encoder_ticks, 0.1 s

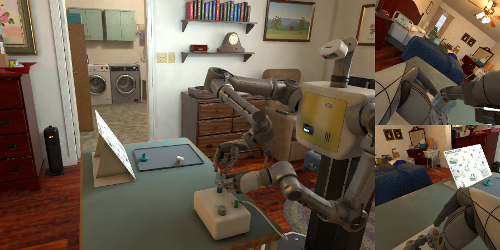R joints 97 35 -92 120 -138 95 -6, 580 -12 183, 53 40 -75, 64 -77 4, 9, tips 16 32 134, 17 68 136, 7 48 70, -11 45 63. L joints 2 -4 -7 122 -164 53 -120, 578 -4 143, 46 -82 -34, -87 -48 -1, 20, tips 14 -25 134, 16 -74 135, 7 -48 67, -11 -47 60. Torso joints 655. Base. Camera 1042 799 658, -35 -89 -31, -93 36 2
3146,2446,997,3411,475,3134,1975,9,16,32,134,17,68,136,7,48,70,-11,45,63,2074,1998,1965,3441,180,2646,681,20,14,-25,134,16,-74,135,7,-48,67,-11,-47,60,655,0,0,2048

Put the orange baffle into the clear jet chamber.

3148,2448,998,3414,478,3135,1975,13,15,29,134,17,69,136,7,48,75,-11,43,70,2073,1998,1965,3442,180,2647,681,5,14,-47,128,19,-51,128,7,-48,67,-11,-47,60,655,0,0,2048
